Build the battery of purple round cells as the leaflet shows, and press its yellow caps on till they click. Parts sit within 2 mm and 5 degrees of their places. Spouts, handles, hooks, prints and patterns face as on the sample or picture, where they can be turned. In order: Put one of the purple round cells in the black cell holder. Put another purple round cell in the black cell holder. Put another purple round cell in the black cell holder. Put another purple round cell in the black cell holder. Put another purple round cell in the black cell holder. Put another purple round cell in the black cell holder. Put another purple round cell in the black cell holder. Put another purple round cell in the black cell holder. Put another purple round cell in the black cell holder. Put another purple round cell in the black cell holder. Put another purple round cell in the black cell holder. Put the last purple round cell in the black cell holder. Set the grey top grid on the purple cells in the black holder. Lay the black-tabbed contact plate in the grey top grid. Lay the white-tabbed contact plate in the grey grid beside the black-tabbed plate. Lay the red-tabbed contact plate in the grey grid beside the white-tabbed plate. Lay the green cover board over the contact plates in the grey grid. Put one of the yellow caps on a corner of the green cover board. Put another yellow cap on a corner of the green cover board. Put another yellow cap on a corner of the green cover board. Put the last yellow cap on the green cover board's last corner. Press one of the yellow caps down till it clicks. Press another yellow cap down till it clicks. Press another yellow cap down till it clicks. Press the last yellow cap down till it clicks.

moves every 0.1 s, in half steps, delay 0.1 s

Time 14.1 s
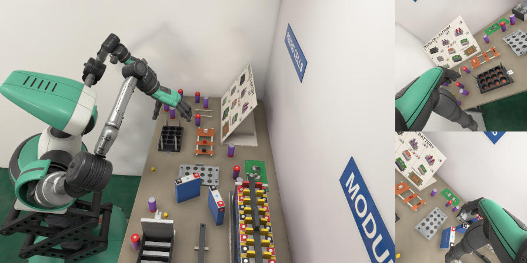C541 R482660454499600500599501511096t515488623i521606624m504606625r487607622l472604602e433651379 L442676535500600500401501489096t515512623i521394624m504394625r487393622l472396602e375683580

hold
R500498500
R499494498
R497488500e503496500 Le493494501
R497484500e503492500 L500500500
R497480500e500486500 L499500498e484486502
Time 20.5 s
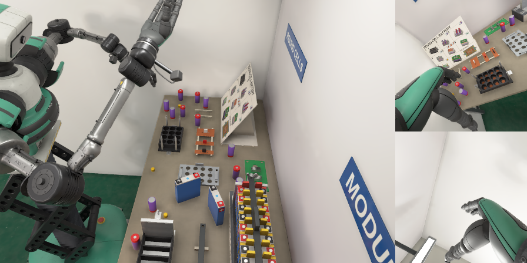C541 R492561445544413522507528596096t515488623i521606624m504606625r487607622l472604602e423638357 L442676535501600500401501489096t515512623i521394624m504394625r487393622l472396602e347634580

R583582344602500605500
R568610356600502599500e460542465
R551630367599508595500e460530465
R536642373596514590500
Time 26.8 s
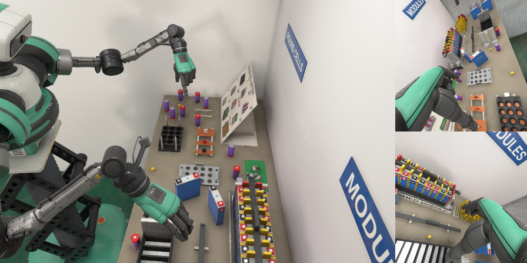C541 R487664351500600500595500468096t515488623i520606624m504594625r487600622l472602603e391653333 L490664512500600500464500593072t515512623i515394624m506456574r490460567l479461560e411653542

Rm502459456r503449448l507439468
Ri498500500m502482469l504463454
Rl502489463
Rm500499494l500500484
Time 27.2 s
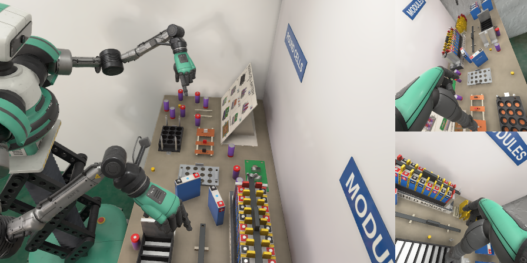C541 R487664351500600500595500468071t515488623i516605624m506544580r490539572l478538569e391653333 L490664512500600500464500593072t515512623i515394624m506456574r490460566l479461560e411653542

Rm500500495r500501495l501500495
Rl500500498 B502503501
B508509504
B517519507
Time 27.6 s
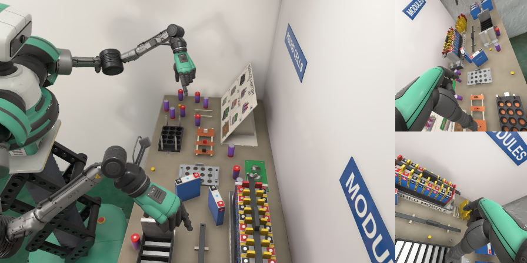C541 R487664351500600500595500468072t515488623i515606624m506544574r490540567l479539560e392653333 L489664512500600500463500593072t515512623i515394624m506456574r490460566l479461560e411653542

B525528511
B532536513
B535540515
B537542515
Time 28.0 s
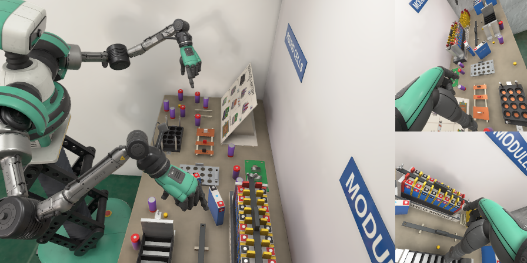C541 R500664369500600500596500471072t515488623i515606624m506544574r490540566l479539560e403653346 L497664530500600500460500592072t515512623i515394624m506456574r490460566l479461560e416653555

B535540516
B532537514
B527531512
B520523508
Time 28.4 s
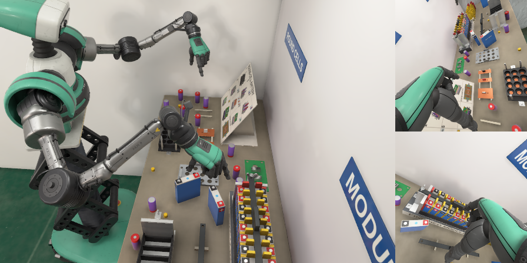C541 R516664393500600500597500475072t515488623i515606624m506544574r490540566l479539560e420653366 L506665554500600500457500590072t515512623i515394624m506456574r490460566l479461560e424653576

B512513505
hold
hold
hold
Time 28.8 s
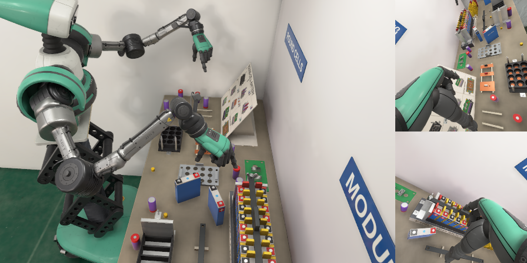C541 R520664401500600500597500476072t515488623i515606624m506544574r490540566l479539560e426653375 L508665562500600499455500590072t515512623i515394624m506456574r490460566l479461560e427653584

hold
hold
hold
hold
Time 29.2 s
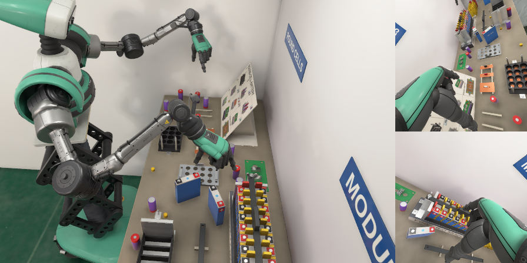C541 R520664400500600500597500476072t515488623i515606624m506544574r490540566l479539560e426653374 L508664561500600500456500590072t515512623i515394624m506456574r490460566l479461560e427653584

hold
hold
L503512510500496500500t500495501i500504501
L510530525500488500500t500490502i500510502
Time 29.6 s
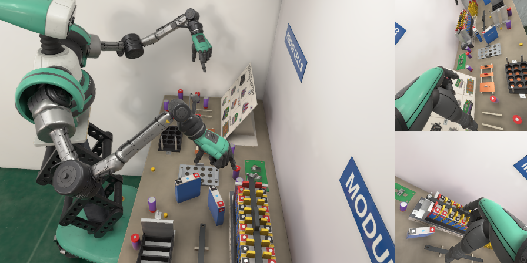C541 R520664400500600500597500476072t515488623i515606624m506544574r490540566l479539560e426653374 L508664561500600500455500590072t515512623i515395624m506456574r490460566l479461560e427653584

L514556540500478500500t500488501i500511501
L514572545500468500500t500487500i500513500
L514578540500462500500t500490500i500511500
L513572536500460500500t500489500i500512500
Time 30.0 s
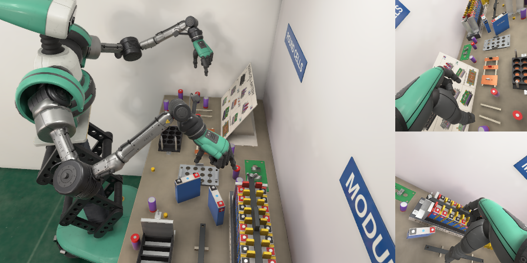C541 R520664400500600500597500476072t515488623i515606624m506544574r490540566l479539560e426653374 L511676569499600500441500580049t515497625i516410625m506456574r490460566l479461560e423658586

L511568534502462499500t500496500i500503500
L512568531502462499500t500487499i500512499m500500498r500500498l500499498
L512566531500460500500t500498500i500503500m500500501r500500499l500500499
L512566531499460498500t500497500m500500501
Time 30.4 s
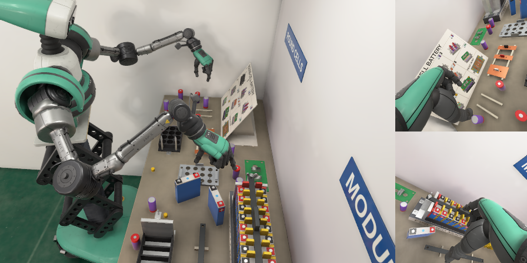C541 R520664400500600500597500476072t515488623i515606624m506544574r490540566l479539560e426653374 L513691575499600500421499561032t515486624i515421625m506456573r490460565l479461559e417666588

L512564531500462497500r500500501l500500501
L510566533502462499500
L511568534502460499500
L511572534500460500500
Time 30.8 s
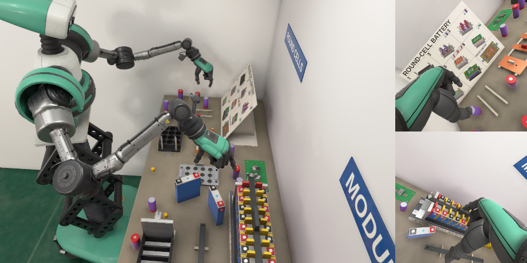C541 R520664400500600500597500476072t515488623i515606624m506544574r490540566l479539560e426653374 L516704582500600500407500537032t515486625i516420625m506456574r490460566l479461560e413671588

L514578535500462500500
L514580535500466500500
L511570527502474499500
L506554521502482499500
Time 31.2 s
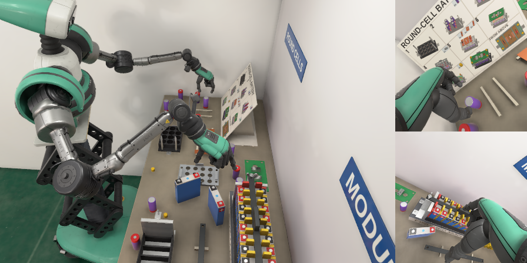C541 R520664400500600500597500476072t515488623i515606624m506544574r490540566l479539560e426653374 L518720589500600500401500512032t515486625i516420625m506456574r490460566l479461560e411676586

L503528510
L500510503
hold
hold
hold
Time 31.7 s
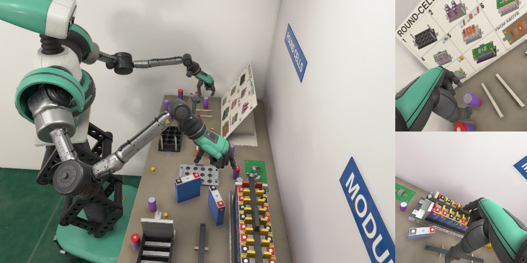C541 R520664400500600500597500476072t515488623i515606624m506544574r490540566l479539560e426653374 L519725591500600500400500507032t515486625i516420625m506456574r490460566l479461560e411677584

hold
L502504503
L503510508
L502520506
L500526503
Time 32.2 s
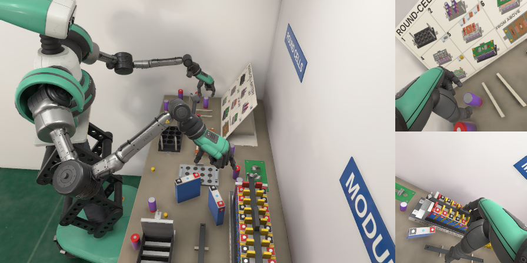C541 R520664400500600500597500476072t515488623i515606624m506544574r490540566l479539560e426653374 L519727592500600501400500507032t515486625i516420625m506456574r490460566l479461560e412677584

L500530500
L500528500
L500518500
L500508500
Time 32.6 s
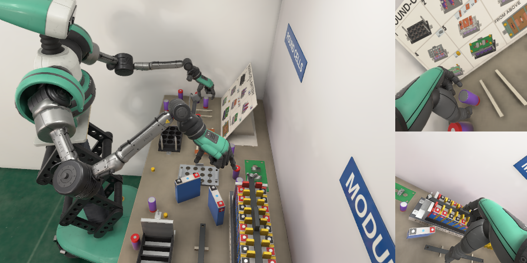C541 R520664400500600500597500476072t515488623i515606624m506544574r490540566l479539560e426653374 L519733592500600500400500507032t515486625i516420625m506456574r490460566l479461560e412678583

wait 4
L498498501
hold
hold
hold
L500500500t500495500i500505500
L500502500
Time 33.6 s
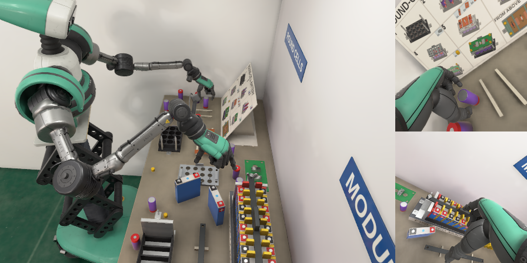C541 R520664400500600500597500476072t515488623i515606624m506544574r490540566l479539560e426653374 L519733592500600500400500507032t515486625i516420625m506456574r490460566l479461560e412678582

Lt500495500i500505500
Lt500496500i500505500
Lt500496500i500505500
Lt499496500i499505500
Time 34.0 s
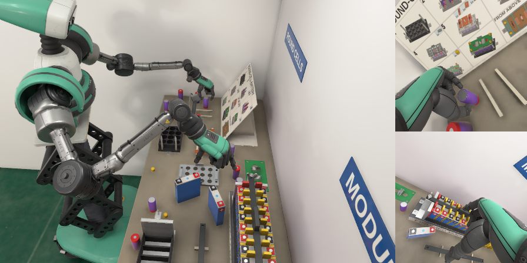C541 R520664400500600500597500476072t515488623i515606624m506544574r490540566l479539560e426653374 L519733592500600500400500507024t515480625i516426625m506456574r490460566l479461560e412678582

Lt499496500i499505500
Lt500495500i500505500
Lt500495500i500506500
Lt500498500i500506500
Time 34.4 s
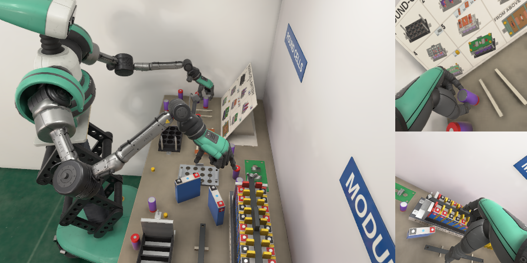C541 R520664400500600500597500476072t515488623i515606624m506544574r490540566l479539560e426653374 L519733592500600500400500507016t515476625i515432626m506456574r490460566l479461560e412678582

Lt500496499i500505499
Lt501489497i502510497m500500497r500500497l500500498
R501500502t500503501i500498501 L500498500t502482495i503516495
R511502514500498500500t500508502i500492502 L496478495t502482495i503516495m500500497r500500497l501500497
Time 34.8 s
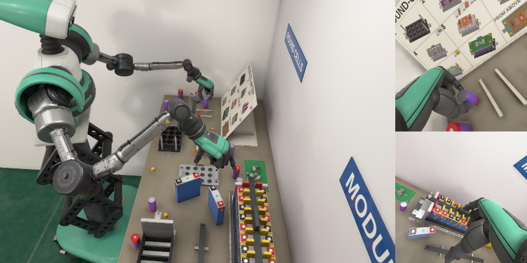C541 R520664400500600500597500476072t515488623i515606624m506544574r490540566l479539560e426653374 L519733592500600500400500507014t515475625i515435626m506456574r490460566l479461559e412678582

R522510531497494500500t500511501i500488501 L492456486t501481495i502517494m500500497r500500497
R535528551494486499500t500512500i500489500 L477440464500508500500i502517494m500500497r500500497l501499498
R544546562492480499500t500510500i500493499 L462436438498516501500t502482495m500500497r500500497l500500498
R549558569490474497500t500511500i500492500 L449440418498522501500m500500497r500500497l500500498e458510528
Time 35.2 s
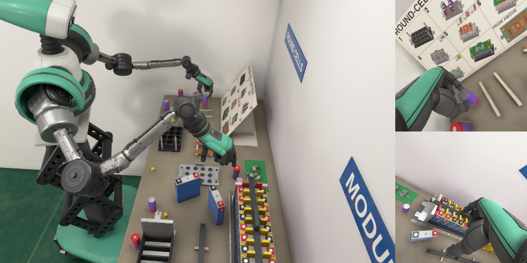C541 R524667406500600498598500481054t515499625i516592626m506544574r490540566l479539560e431656378 L517726589500600501400500509012t514473624i515435625m506456570r490460562l479460556e409679585

R550564570489470499500t500512500i500489500 L441446409498524501500
R551566572489468499500t500507500i500492500m500500499r500500499l500500499 L438456404500526503500m500500497r500499497l500499498
R551566572488466497500t500499500i500501500m500500501l501500500 L439460403500528503500
R550570570488466497500t500502500i500498500m500500501 L441462402498530501500m500500497l500499498
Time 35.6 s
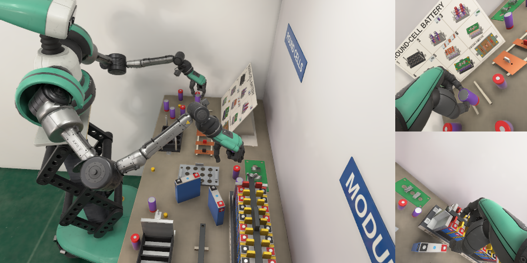C541 R534680420501600491600499501035t515512625i516581626m506544574r490540566l478539560e438662387 L506715572500600501403500524012t515473624i515436625m506456566r491460559l479460554e401681589

R547574567488466497500t500508499i500490499m500500499l501500500 L439464403498530501500m500499498r499499499l500499498
R544578562488466497500t501520497i501477496m500500497r500500497l500500498 L438466401498530501500
R540582558488466497500t500501500i499500500m501500500r500500501l499500500 L437474400498528501500
R533592548488470497500i499508501m500500501r500500501l500500501 L439490403498524501500m500500499r500499499
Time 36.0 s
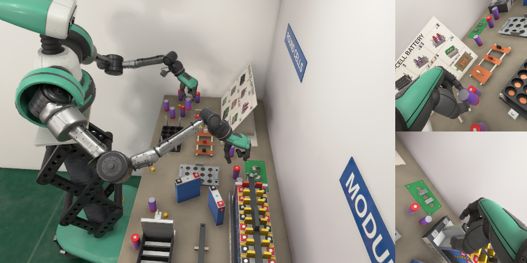C541 R544694433506598483597499525023t516520624i516571624m506544573r490540565l479539559e444666398 L495708552500600501410500543013t515473624i515436625m506455563r490458557l478459551e397683590

R527598537490474497500m500500502 L444510409498520501500
R518600524493480498500 L462530438498512501500
R510596513496488498500 L480540468
R502582503499494498500t500499500 L493530491
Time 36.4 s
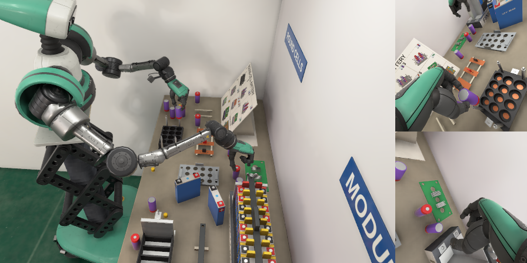C541 R549711441510597478591500541031t515515624i515579625m506543574r490540566l479539560e447670406 L485709536500600501416500555013t515473624i515436625m506455563r490458556l478459551e395686588

R500558500
R500530500 L500498500
hold
R499500498
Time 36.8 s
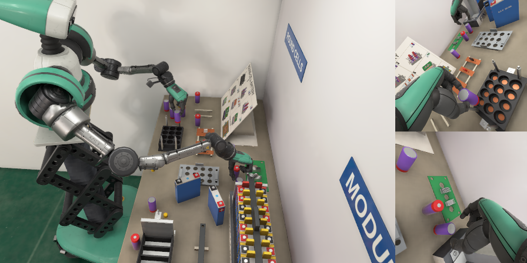C541 R550726442511597477589500545032t515514624i515579625m506543574r490540566l479539560e446674409 L483714533500600501417500555013t515473624i515436625m506455563r490458556l478459551e393687588

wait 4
R500498500
hold
hold
hold
R498512501t500505500i500495500 L504500502497500500500
R498526501 L508504504
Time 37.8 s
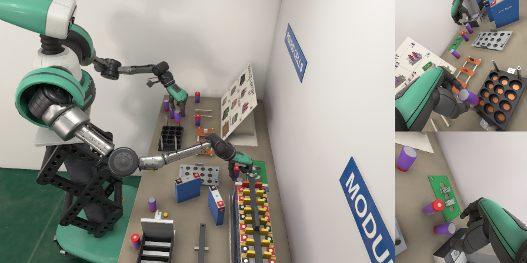C541 R550726442512597477589500545032t515514624i515579625m506543574r490540566l479539560e446674409 L483714533500600501417500555013t515473624i515436625m506455563r490458556l478459551e393687587

R496536501t500505500i500495500 L506518505497500500500
R497532500t500504500i500494500 L504530502
R498520501t500504500i500494500 L500540500
Rt500504500i500494500 L499542498
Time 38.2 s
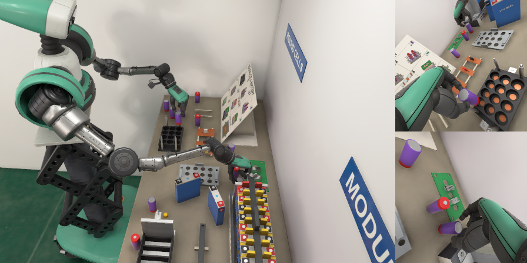C541 R550732442511597477589500545024t515520625i515573626m506543574r490540566l479539560e445675411 L485717534500600499417501555013t515473624i515436625m506455563r490458556l478459551e393688587

Rt500504500i500494500 L497542500
Rt499505500i500494500 L500542500
Ri500494500 L500540500
Rt500501499i500497499 L499534498
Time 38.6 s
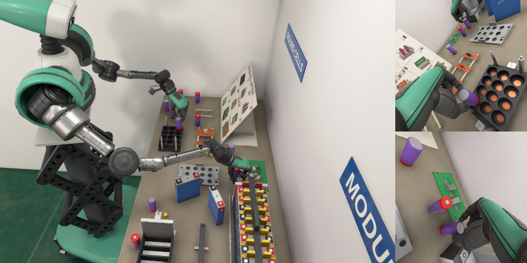C541 R550733442512597477589500545017t515524625i515567626m506543574r490540566l479539560e445676411 L484725534500600499417501555013t515473624i515436625m506455563r490458556l478459551e391689586

R499500498t501508498i501492497m500500499r500500499l500500499 L498518501
Rt502515496i503486495m500500497r500500497l500500497 L500506500
Rt502518495i503483495l501500497
Rm500500497r500500497
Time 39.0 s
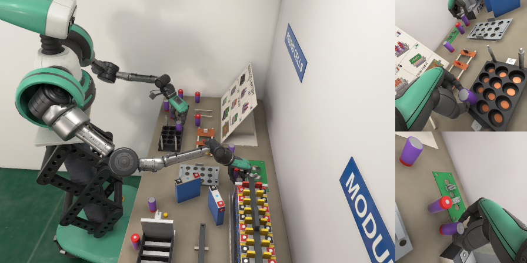C541 R550733442511597477589500545014t515525624i515565625m506544573r490540565l479539559e445676411 L485731534500600499417501555013t515473624i515436625m506455563r490458556l478459551e390690585

R500496500m500500497r500500497l501501497 Lt502486497i502512497
R498478501m500500497 L498500501t501495499i501504499
R498456504m500500497r500500497l500500498 Lt500501500i500499500
R488430514t501516496m500500497r500500497l500500498e499484476 Lt500501500i500499500
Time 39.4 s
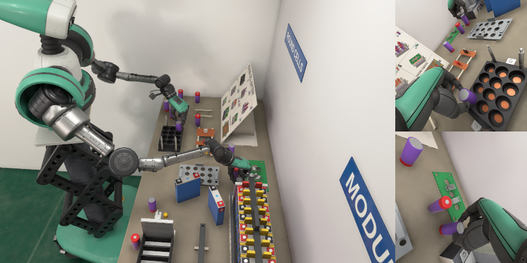C541 R550732442511597477589500545013t516526624i516565625m506544569r490540561l479540555e445676410 L485731534500600499417501556013t515474624i516435626m506455563r490458556l478459551e390691585

R472418529 L500496500t500502500i500499500
R453422550m500500497r500501497l500501498 Lt500502500i500498500
R438442566 L499494498t500506500i500494500m500500502r500501501l500501501
R429464578498500501500 L497480500t500510500i500489500m500501506r500503503l501502503
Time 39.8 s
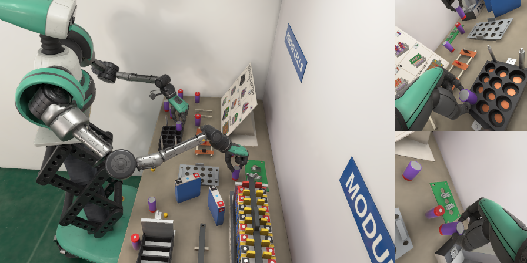C541 R545717448512597477589500545013t516526624i516565625m507544566r491540558l479540553e444673406 L485731534500600499417501555017t515476625i516433626m506455563r490458556l478459551e390690585

R426480583m500501498r499501499l500501499 L500462503m500502507r500502506l501502505
R422490586 L499446511500506500500i499494500m500501507
R422496586 L495440519500514500500m500500506r500500503
R422498586r500502499 L488450530501524502500r500500502l500500502
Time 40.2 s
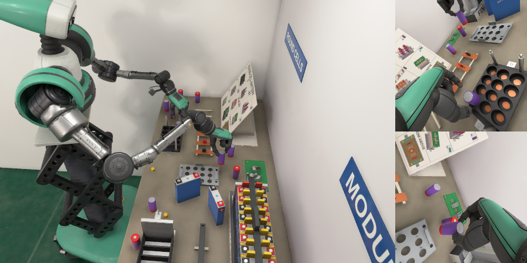C541 R530712464512596476589500545014t516526624i516565625m507545563r490541557l478541551e442677406 L484724535500600499418501557031t515485625i515422626m506457570r490460561l479461555e391689587

R424496585500500500500 L487468538501532502500r500500502
R424496585e499518531 L486486541500536500500r500500502l500500502
R424498585e501516537 L488494540500538500500r500500502l500500502
R424498585 L488500537500538500500r500500502
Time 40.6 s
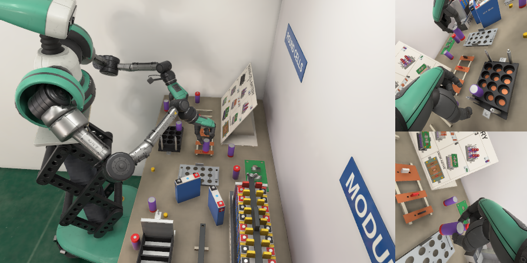C541 R514712481512596477589500545014t516526624i516565625m507545563r490543556l478541551e441681411 L482717541500600499431500572032t515486624i515421626m506457574r490460564l479461558e391684592

R423496583 L487504535500536500500
R423496583 L487508535502536499500
R424498585 L489508534502538499500
R426502583 L490510536500538500500m500500501
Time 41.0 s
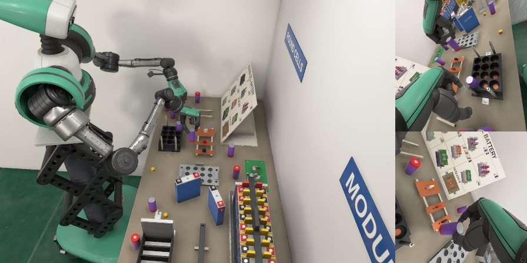C541 R498711498512596476589500545014t516526624i516565625m507545563r490543556l478541551e440685421 L479717549500600500452500588032t515486624i515421626m506457574r490460566l478461559e391681595

R431504577 L489512534500536500500
R444508561 L490512536503536500500
R459510542 L487512535503538500500
R479508522e499502516 L487514538502538499500
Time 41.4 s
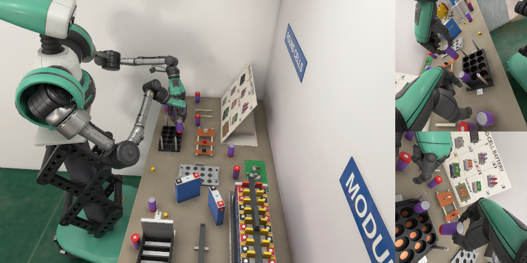C541 R484712513512596476589500545014t516526624i516565625m507545563r490543556l478541551e439689433 L477720556500600500476500597032t515486624i515421626m506457575r490460566l478461559e394679596

L487518538500536500500
L488522540501530502500
L490522533503522500500
L492516519502512499500
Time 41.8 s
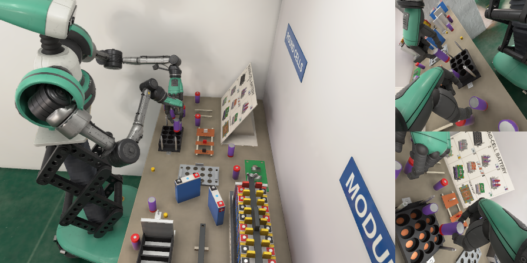C541 R482714516512596476589500545014t516526624i516565625m507545563r490543556l478541551e439689435 L474723564500600501501499600032t515486624i515421626m506457575r490460566l478461559e396677596

hold
hold
L500498500
Rt502516496 L500502500t500497500i500504500
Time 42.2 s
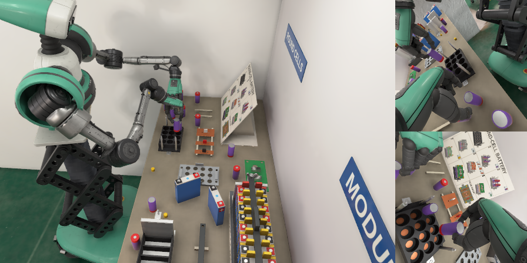C541 R482713516512596476589500545014t516526624i516565625m507545563r490543556l478541551e439689435 L473725566501600501507499600032t515486624i515421626m506457575r490460566l478461559e396677596

R502502499502500499500 L500514500t500495500i500506500
R502506499 L499528498t500495500i500506500
R502518499 L499534498t500495500i500507500
R500530500 L499532498t500496500i500507500
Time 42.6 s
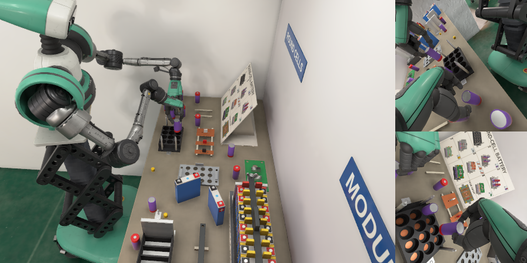C541 R482714516512597477589499545014t516526624i516565625m507545563r490543556l478541551e438689435 L473729566501600501507499600025t515482625i515427626m506457575r490460566l478461559e396678595

R500540500499500498500 L499520498498500501500t500496500i500507500
R500542500 Lt500495500i500507500
R499544498 Lt500495500i500502500
R499544498 Lt500495500
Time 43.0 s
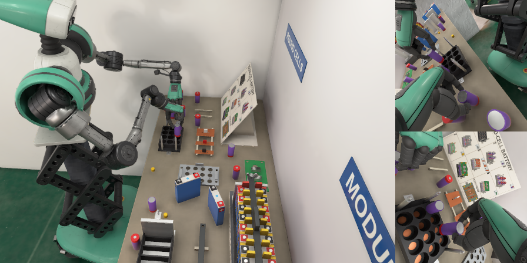C541 R482723516513596476589499545014t516526624i516565625m507545563r490543556l478541551e436691434 L473733566500600500507500600016t515477625i515435626m507457575r490460566l478461559e396679594

R500542500 Lt500494499i501509498m500500499
R500534500 Lt501489497i503516495m500500497r500500498l501499498
R500520500 Lt501484495i503521493r500500497
Lt501483495m500500497l501499497
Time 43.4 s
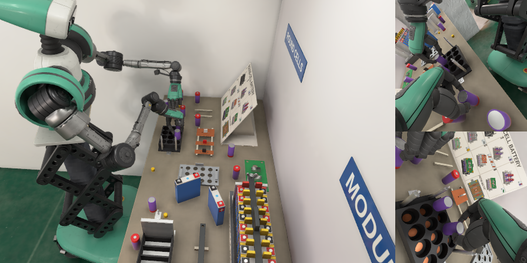C541 R482730516513596476589499545014t516526624i516565625m507545563r490543556l478541551e434693433 L473733566500600500507500600015t515476625i515436626m507457573r490460565l479461559e396679594

R500500500 Lt502481495i503518494m500500497r500500497
Lm500500497r500500497l500500498
Lm500500497l500500498
Lm500500497r500500497l500500498
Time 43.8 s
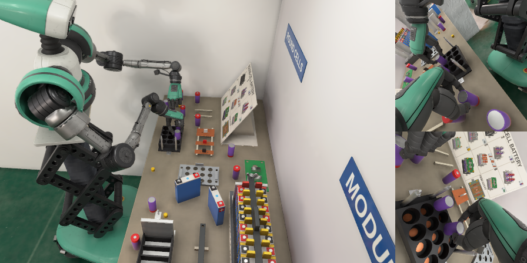C541 R482731516513596477589499545014t516526624i516564625m507545563r490543556l478541551e434693433 L473733566500600500507500600014t515476624i516437625m507456569r490460561l479460555e396679594

Rt501508499i501492498
R500502500t500501500i500499500 Lm500500497r500499497l500499498
Rt500499500i500501500
R499500498t500499500i500502500 Lm500500497l500499498
Rt500498500i500502500 L500488500m500499498r499499499
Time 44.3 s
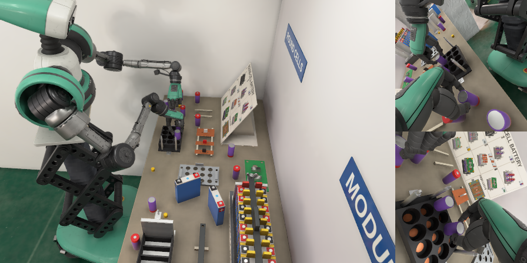C541 R482731516513596477589499545016t516524624i515566626m507545563r490543556l478541551e434693433 L473733566500600500507500600014t515476624i516437625m507456565r490459557l478459552e396679594

R500498500t500497500i500502500 L500470497
R500488500t500495500i500507500m500499504r500498504l500500502 L500446490
R500470500t500497500m500499507r500499503l500499503 L500424477m500499499r500498499
R507454489500496500500t499499500m500498507r500498507l501498506e517486486 L501416456
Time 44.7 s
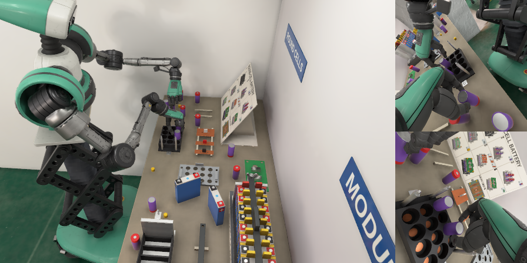C541 R482730516513596477589499545022t516520624i515571626m507544565r490542558l478541552e434693433 L473725565500600500506500600015t515476624i516437625m507455563r490459557l478458551e396678595

R521448468500488500500t499500500m500500506 L502418435501500502500
R534454453500478500500m500500504r500500504l500500503 L504430418
R540470444500468500500m500501503r500500502l500500502 L506442407
R541486442500464500500r500500502l500500502 L505464402
